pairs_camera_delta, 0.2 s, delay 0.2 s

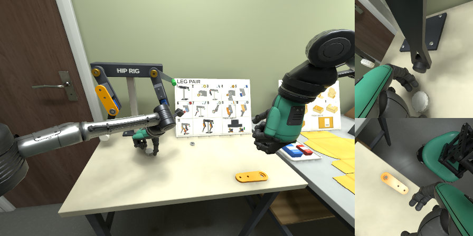R 233 39 366, -14 26 96, 5 97 -25, 46, tips 15 16 125, 24 77 125, 6 77 125, -10 40 66, -21 39 60. L -119 131 541, -4 88 48, 79 32 -52, 52, tips 15 -13 124, 24 -80 125, 6 -80 125, -10 -40 66, -21 -39 60. Base. Camera 405, 4 -87 -48

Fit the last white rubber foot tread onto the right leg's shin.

R: position x=+0 y=+0 z=+0 grip=-1 thumb thumb_x=+0 thumb_y=+0 thumb_z=+0 little little_x=-1 little_y=+0 little_z=-1 | L: position x=-1 y=+6 z=+4 rotation rx=+0.1 ry=+0.0 rz=+0.0 grip=-1 thumb thumb_x=+0 thumb_y=+0 thumb_z=+0 index index_x=+0 index_y=+1 index_z=+0 ring ring_x=+0 ring_y=+0 ring_z=-1 little little_x=+1 little_y=+0 little_z=-1 | base forward=+0 left=+0 turn_left=+0.0
